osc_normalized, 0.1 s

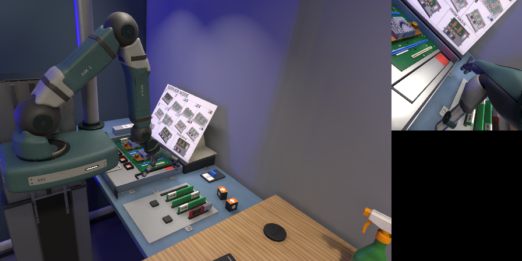R 33 414 920, 0 -7 -100, -2 100 -7, 96, tips 15 -29 113, 22 122 113, 4 123 115. Base. Camera 861 -82 1548, -71 57 -40, 59 80 9

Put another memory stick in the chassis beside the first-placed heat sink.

[0.071, 0.021, -0.019, 0.013, -0.027, -0.014, -1.00, 0.000, 0.000, 0.000, 0.000, 0.000, 0.000, 0.000, 0.000, 0.000, 0.000, 0.000, 0.000]
